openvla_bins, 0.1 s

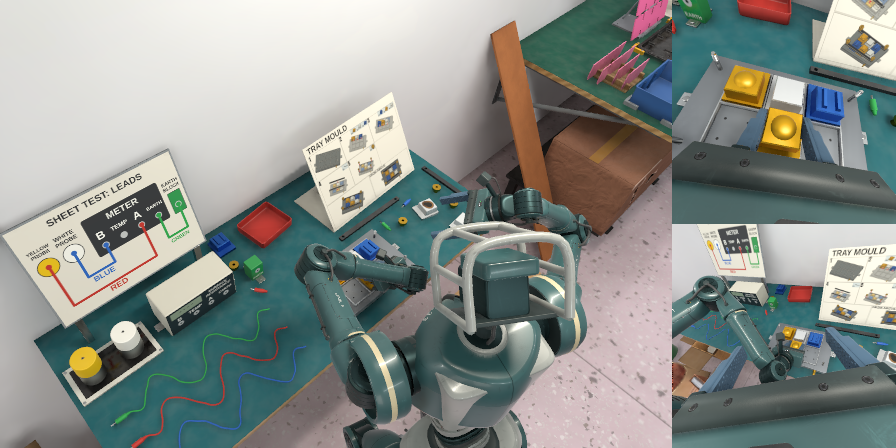R 260 -16 1314, -83 13 54, 30 -72 63, 110. L 95 136 1590, -56 -4 82, 72 -52 46, 47. Base. Camera 1362, 4 -64 -77

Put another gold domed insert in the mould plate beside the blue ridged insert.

128 128 128 128 128 128 255 128 129 129 128 128 128 86 128 128 128
